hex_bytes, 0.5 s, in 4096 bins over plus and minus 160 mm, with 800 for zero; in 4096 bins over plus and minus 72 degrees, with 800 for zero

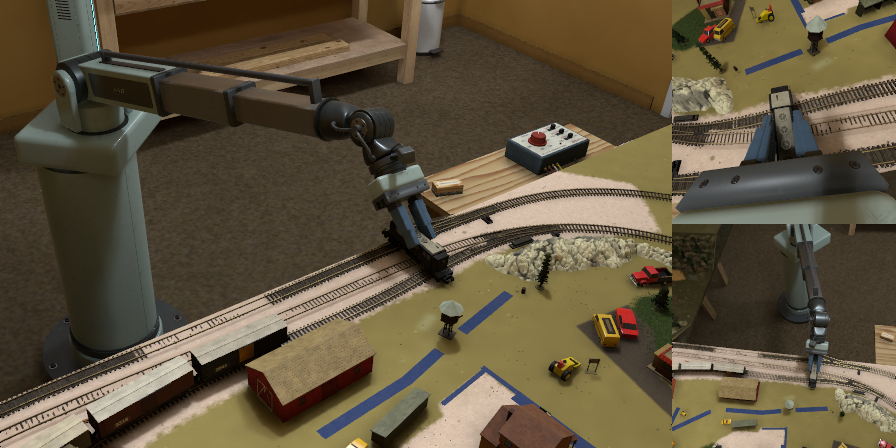R 182 769 1075, 42 67 -62, -83 0 -56, 27. Camera 1821, 2 57 82, 100 -4 0

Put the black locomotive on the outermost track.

8AA8A471977583488AC9F
